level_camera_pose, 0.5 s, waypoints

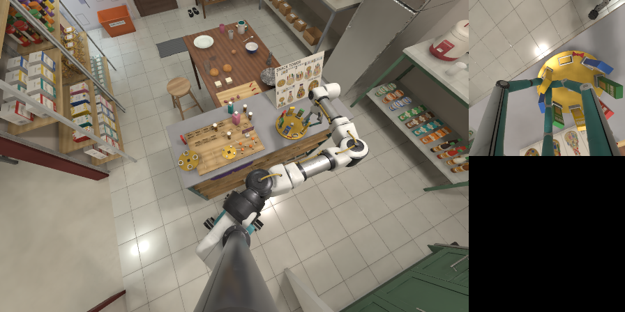R 502 924 604, 4 100 -3, -77 4 63, 10, tips 0 -16 199, 6 8 196, -5 8 197. Base. Head -50 68. Camera 1041, 0 93 37, 100 1 0
R625731401504600497423504563010t500500500i500500500m500500500 B500500500 E500500

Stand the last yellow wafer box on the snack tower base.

R625734401504600498423504563001t500511497i496493498m504492497 B500499500 E504500
